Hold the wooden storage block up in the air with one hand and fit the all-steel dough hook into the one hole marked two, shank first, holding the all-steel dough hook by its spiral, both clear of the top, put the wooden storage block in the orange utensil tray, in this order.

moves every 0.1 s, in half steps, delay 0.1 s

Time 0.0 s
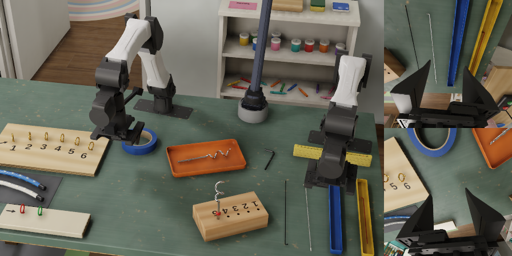C536 R453779616502600503596499470075 L594781572500600502596501470075

hold
R507502494498500499500 L494500500499498502500
R520504482493498496500 L482502503496496507500
R535508466483496490500 L468502504489490513500
R552512445475492484500 L451498509484484519500
R565512432468492481500 L436494508479482524500
R573508423466492480500 L430496508476480527500
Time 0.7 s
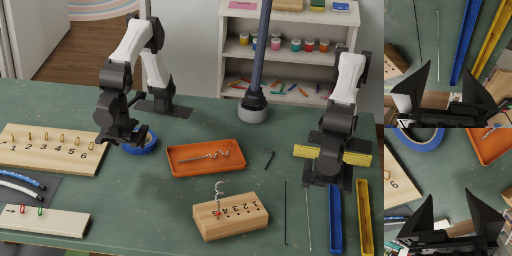C536 R460781608510599491596488475075 L587782573491599494597508478075

R577508422466490480500 L427498506476480529500
R576506420465490478500 L427498506478478528500
R579508422465490478500 L427498506478478528500
R579514424465490478500 L430498508476478527500
R582516425467490477500 L432498507476478527500
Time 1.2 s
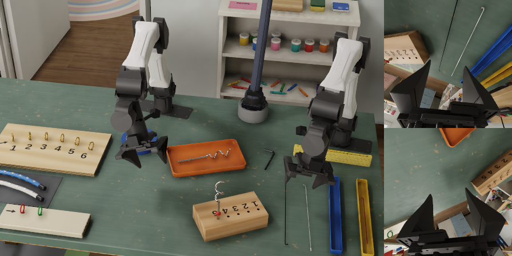C536 R477783590526591467594468487075 L571781574474593474596525491075

R582514425467490477500 L432498507476478529500
R578512424468490479500 L434498507476478529500
R578514424465490478500 L434498507476478529500
R574512427468490479500 L436496506478480526500
R573510432470490479500 L437494506480480526500
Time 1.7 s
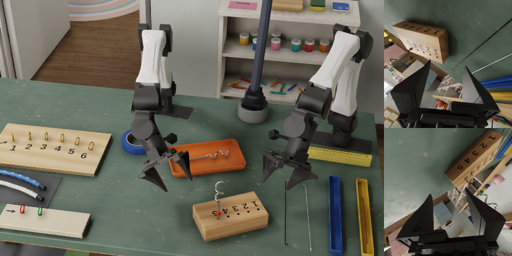C536 R497785569547568443586449510075 L553782575460576449588548502075

R564506442475492482500 L448494507483484521500
R545502459480494487500 L466496505488488516500
R525502475488496493500 L480498503492492510500
R512504489
L496496501
